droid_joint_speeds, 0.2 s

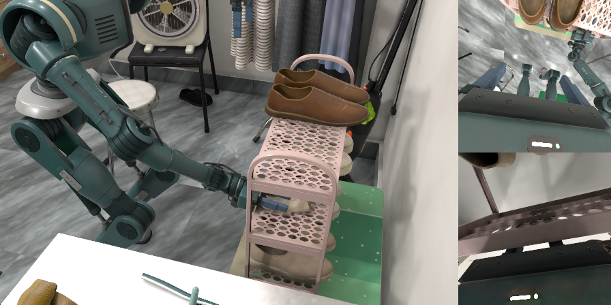R joints 51 14 -109 52 -39 -57 -44, 633 -129 604, 99 -1 -16, 1 100 -1, 39. L joints 108 34 -87 98 -73 101 -114, 440 127 986, 0 0 -100, 0 -100 0, 110. Torso joints 270. Camera 744 -1042 1452, -23 77 -60, 96 28 0

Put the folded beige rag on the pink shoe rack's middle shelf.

[0.01, 0.07, 0.00, 0.06, -0.02, 0.00, 0.01, 0.62, 0.00, 0.00, 0.00, 0.00, 0.00, 0.00, 0.00, 0.00, 0.000]
